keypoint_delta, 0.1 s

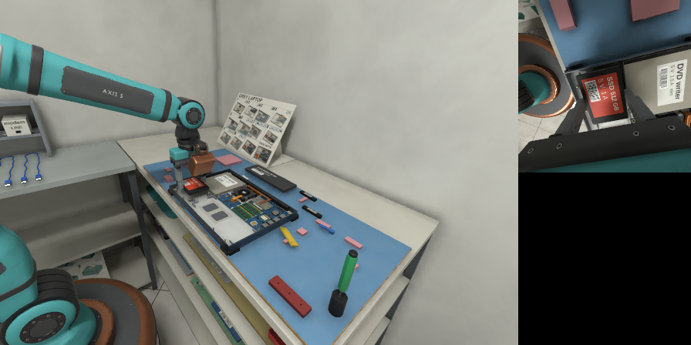R -202 372 683, 0 100 0, 76 0 65, 69. Camera 431, 2 43 90, 100 -5 0

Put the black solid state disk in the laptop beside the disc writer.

R500505500504500503496500497
